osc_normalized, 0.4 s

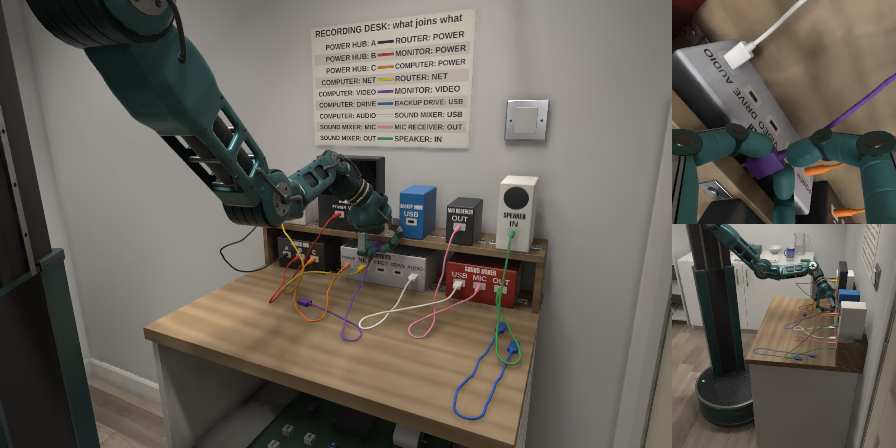R 428 488 94, 17 25 -95, -98 9 -15, 17, tips 0 -20 137, 10 6 131, -16 10 137. Base. Camera 261 -478 430, 8 96 -26, 100 -8 -2

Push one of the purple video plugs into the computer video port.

[-0.002, -0.003, 0.052, 0.000, 0.000, 0.000, 0.98, 0.000, 0.000, 0.000, 0.000, 0.000, 0.000, 0.007, -0.004, -0.004, 0.000, 0.000, 0.000]
